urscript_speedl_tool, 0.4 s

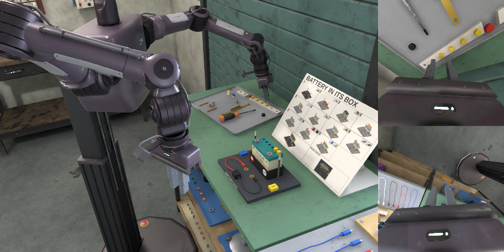R -66 520 578, 0 100 0, -75 -1 66, 21. L 326 749 1439, 20 98 -4, 19 0 98, 27. Base. Camera 814, -4 52 85, 100 8 0

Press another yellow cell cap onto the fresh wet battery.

speedl(in_tool([0.000, 0.000, 0.000, 0.00, 0.00, 0.00]), a=5) # right
rq_move(207) # right
speedl(in_tool([0.009, -0.002, 0.055, 0.00, 0.00, 0.00]), a=5) # left
rq_move(192) # left
set_base([0.000, 0.000, 0.000])
